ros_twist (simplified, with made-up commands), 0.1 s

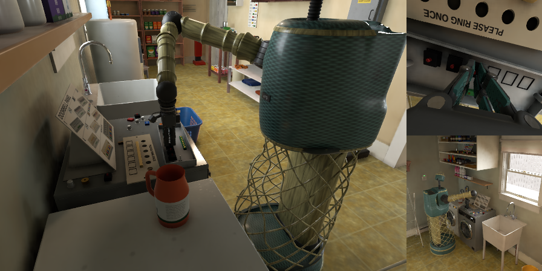R 585 -123 40, 1 0 -100, -4 -100 0, 10. Base. Camera 717 813 573, -26 -84 -47, -96 29 1

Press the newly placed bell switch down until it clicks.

twist: {linear: {x: 0.000, y: 0.001, z: -0.013}, angular: {x: 0.00, y: 0.00, z: 0.00}}
gripper: {position: 0.010}
cmd_vel: {linear: {x: 0.000, y: 0.000}, angular: {z: 0.00}}
